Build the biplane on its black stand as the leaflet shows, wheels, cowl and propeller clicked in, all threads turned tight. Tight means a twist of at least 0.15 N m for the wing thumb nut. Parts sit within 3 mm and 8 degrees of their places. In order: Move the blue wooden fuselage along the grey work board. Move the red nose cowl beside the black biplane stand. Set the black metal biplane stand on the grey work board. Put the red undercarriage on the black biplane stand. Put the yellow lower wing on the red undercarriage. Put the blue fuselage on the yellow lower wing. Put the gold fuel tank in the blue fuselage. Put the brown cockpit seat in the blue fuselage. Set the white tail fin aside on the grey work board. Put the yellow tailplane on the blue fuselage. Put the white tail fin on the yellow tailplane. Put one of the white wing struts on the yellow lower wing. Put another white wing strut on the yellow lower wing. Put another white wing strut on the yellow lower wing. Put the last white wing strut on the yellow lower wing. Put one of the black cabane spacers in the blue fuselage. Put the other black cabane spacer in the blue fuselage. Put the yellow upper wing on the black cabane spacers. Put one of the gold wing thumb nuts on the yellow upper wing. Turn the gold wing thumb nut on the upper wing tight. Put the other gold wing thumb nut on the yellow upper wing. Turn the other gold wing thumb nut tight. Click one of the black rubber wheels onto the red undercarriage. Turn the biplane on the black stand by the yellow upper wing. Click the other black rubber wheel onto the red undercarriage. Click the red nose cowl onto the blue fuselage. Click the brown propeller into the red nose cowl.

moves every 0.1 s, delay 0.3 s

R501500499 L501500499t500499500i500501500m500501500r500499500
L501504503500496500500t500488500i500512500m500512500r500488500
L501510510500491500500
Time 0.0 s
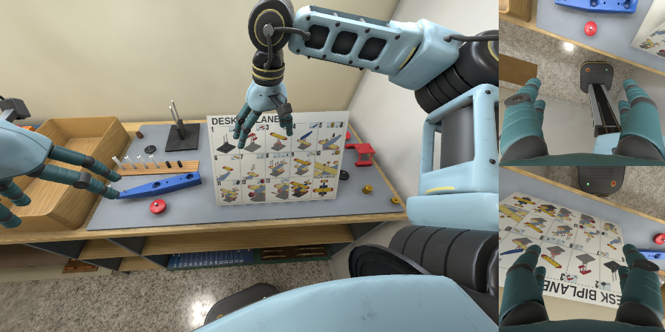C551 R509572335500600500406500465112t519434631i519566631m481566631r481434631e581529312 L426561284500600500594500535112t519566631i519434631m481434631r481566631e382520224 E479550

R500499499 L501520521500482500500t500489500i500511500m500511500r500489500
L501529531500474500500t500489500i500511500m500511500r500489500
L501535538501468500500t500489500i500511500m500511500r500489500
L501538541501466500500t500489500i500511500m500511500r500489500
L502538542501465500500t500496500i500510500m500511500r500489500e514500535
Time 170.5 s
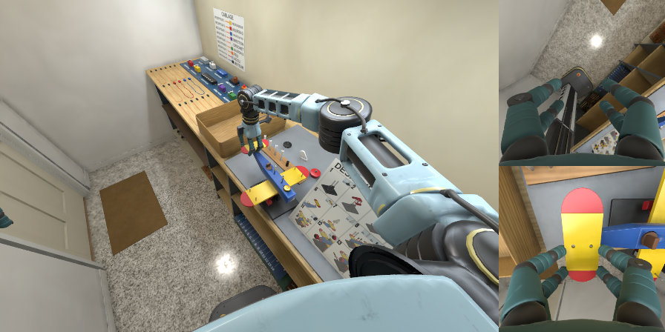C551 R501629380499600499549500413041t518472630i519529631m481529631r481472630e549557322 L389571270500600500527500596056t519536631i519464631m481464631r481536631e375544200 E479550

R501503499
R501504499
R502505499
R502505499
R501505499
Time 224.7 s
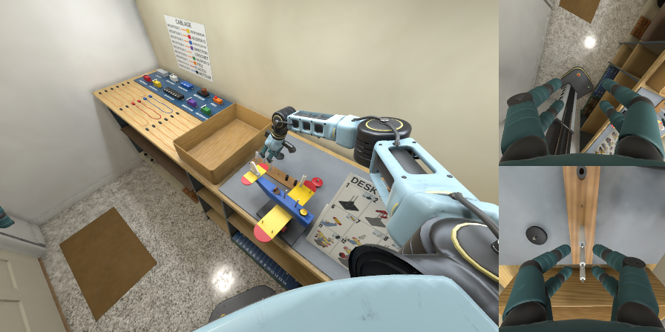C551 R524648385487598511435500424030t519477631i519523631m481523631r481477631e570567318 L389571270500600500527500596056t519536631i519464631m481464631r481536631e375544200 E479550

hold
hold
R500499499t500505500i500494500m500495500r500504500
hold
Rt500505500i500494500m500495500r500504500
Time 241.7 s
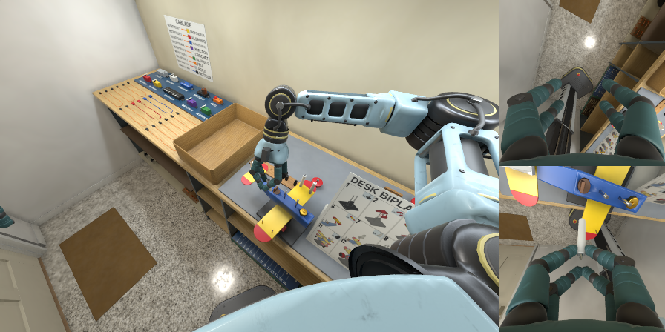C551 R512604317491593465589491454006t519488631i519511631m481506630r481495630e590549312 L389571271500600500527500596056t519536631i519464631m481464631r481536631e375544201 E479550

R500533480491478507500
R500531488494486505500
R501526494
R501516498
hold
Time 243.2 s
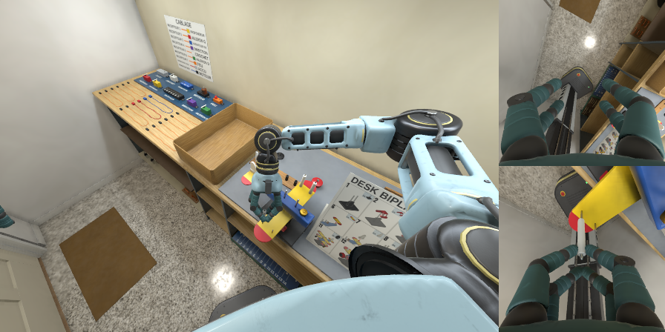C551 R512621303498585447600502498006t519489630i519511631m481506630r481495630e586558314 L389571271500600500527500596056t519536631i519464631m481464631r481536631e375544201 E479550

R501506499
R501506499
R501506499
R501506499
R501506499
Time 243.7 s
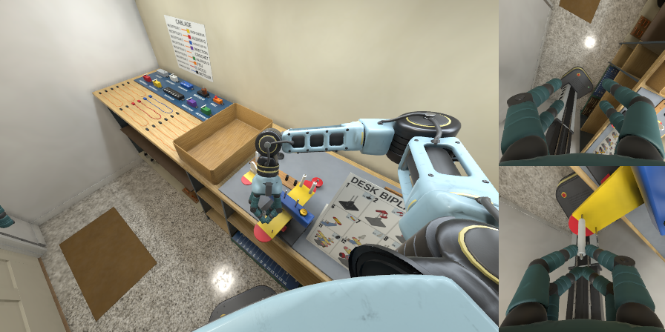C551 R511624303497585447600502498006t519489630i519511631m481506630r481495630e586559314 L389571271500600500527500596056t519536631i519464631m481464631r481536631e375544201 E479550

R501506499
R501506499
R501506500
hold
hold
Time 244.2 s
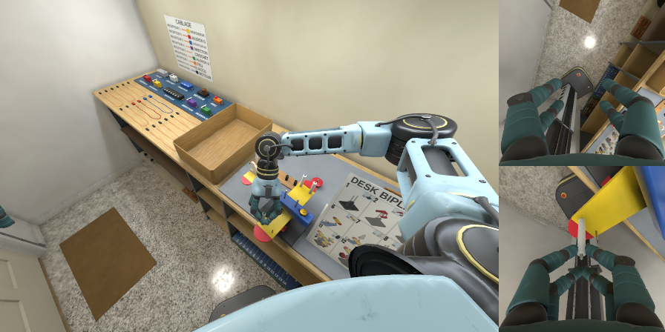C551 R511627303497585447600502498006t519489630i519511631m481506630r481495630e585560314 L389571271500600500527500596056t519536631i519464631m481464631r481536631e375544201 E479550

R501500499
hold
hold
hold
hold
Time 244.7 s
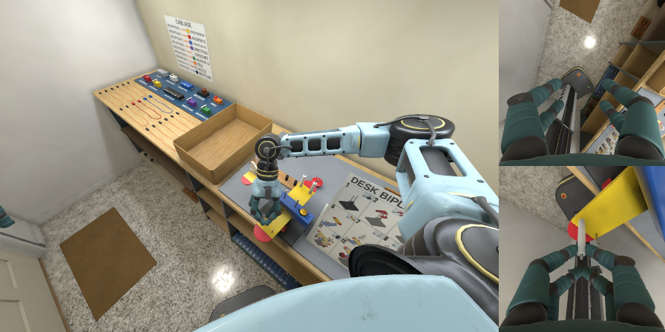C551 R511628303497585447600502498006t519489630i519511631m481506630r481495630e585561314 L389571271500600500527500596056t519536631i519464631m481464631r481536631e375544201 E479550

R501500499
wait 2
Rt500505498i500491497m500493497r500507497
Rt500499500i500501500m500499500r500499500
Rt500498500i500502500m500502500r500498500
Rt500496500i500504500m500504500r500496500
Rt500491500i500509499m500512500r500488500
Rt500491500m500512500r500488500
Rt500496501m500510501
Ri500502500r500495500
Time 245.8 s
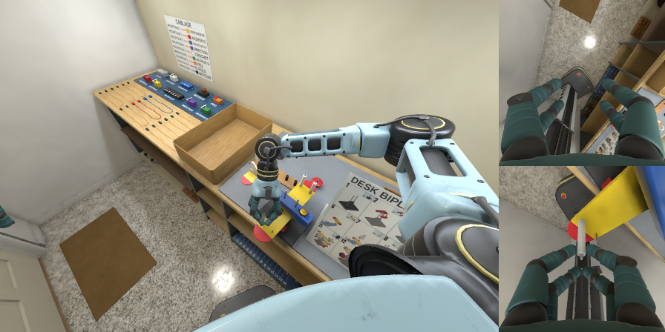C551 R512628303497585448600502498016t519483631i519516631m481511630r481489630e585561314 L389571271500600500527500596056t519536631i519464631m481464631r481536631e375544201 E479550

Rt500501500
hold
Rm500501500
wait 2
R501486499
R501473499
R501468499
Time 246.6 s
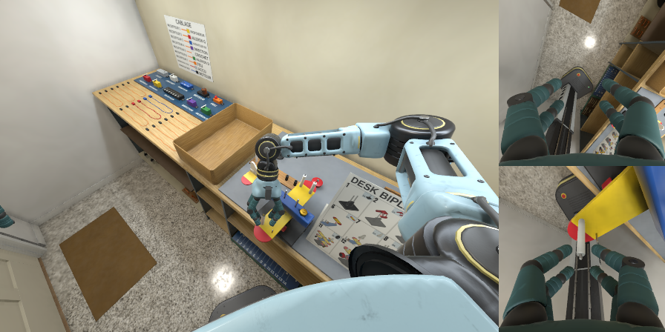C551 R512628303497585448600502498026t519479631i519521631m481521631r481480631e585561314 L389571271500600500527500596056t519536631i519464631m481464631r481536631e375544201 E479550

R501472499
R501483499
hold
hold
hold
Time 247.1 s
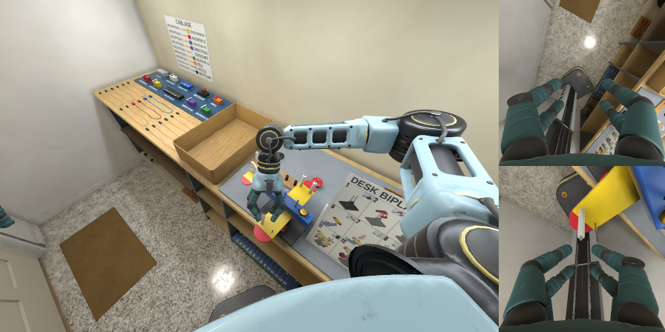C551 R512618303497585448600502498026t519479631i519521631m481521631r481480631e587557314 L389571271500600500527500596056t519536631i519464631m481464631r481536631e375544201 E479550

hold
B501502495
B504505487
B506508477
B509511468
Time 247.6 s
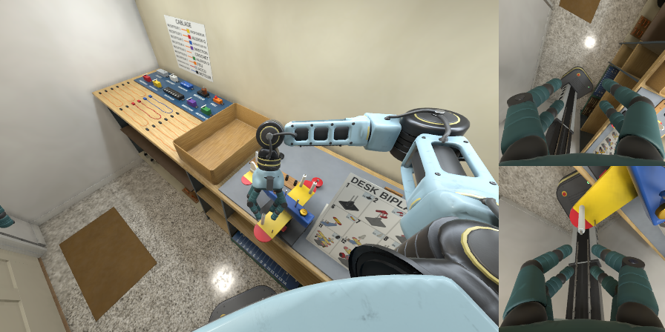C551 R512617303497585448600502498026t519479631i519521631m481521631r481480631e587557314 L389571271500600500527500596056t519536631i519464631m481464631r481536631e375544201 E479550

B512514459
B514517451
B516519444
R501499499 B518522437
B520524432
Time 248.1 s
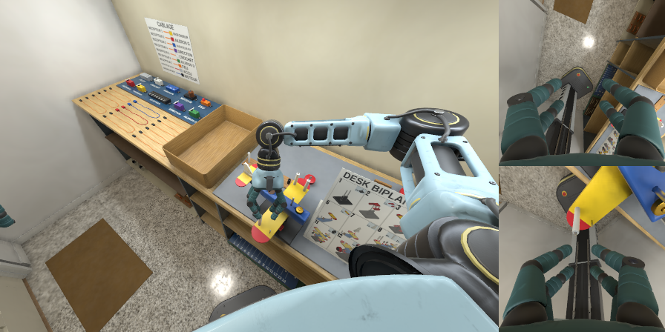C550 R511617303497585448600502498026t519479631i519521631m481521631r481480631e587557313 L389571271500600500527500596056t519536631i519464631m481464631r481536631e373544204 E479550

B521525427
B522525423
B523526421
B524527420
B524528419
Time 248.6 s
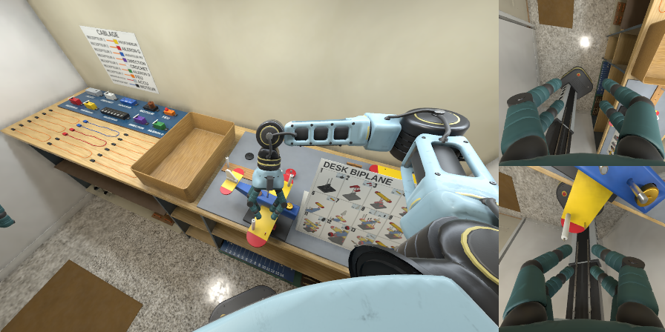C550 R512617303497585448600502498026t519479631i519521631m481521631r481480631e587557314 L389571271500600500527500596056t519536631i519464631m481464631r481536631e375544201 E479550

B523527419
B523526422
B522525425
B521524429
B519522434
